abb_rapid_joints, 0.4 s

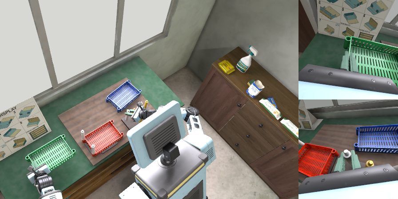R joints 79 45 -60 121 -150 63 47, 573 -133 941, 75 34 -57, 41 -91 0, 18. L joints 101 83 -83 94 68 -27 -156, 609 544 960, 83 -1 -56, -1 -100 1, 2. Torso joints 408. Base. Camera -17 516 2545, 31 -44 -84, -64 -75 16
T_ROB_R: MoveAbsJ [79.0,45.0,-60.4,121.1,-149.8,63.0,47.1], vmax, fine, tool0;
T_ROB_R: g_MoveTo 17.7;
T_ROB_L: MoveAbsJ [101.0,82.7,-83.5,94.2,67.8,-27.3,-155.9], vmax, fine, tool0;
T_ROB_L: g_MoveTo 2.0;
Set_torso [408.2];
Set_base [0.0,0.0,0.0];

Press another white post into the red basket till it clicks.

T_ROB_R: MoveAbsJ [82.9,44.8,-60.6,121.9,-146.7,65.5,47.5], vmax, fine, tool0;
T_ROB_R: g_MoveTo 0.4;
T_ROB_L: MoveAbsJ [101.1,82.8,-83.4,94.2,68.2,-27.4,-156.1], vmax, fine, tool0;
T_ROB_L: g_MoveTo 0.0;
Set_torso [407.3];
Set_base [-0.1,0.1,0.0];
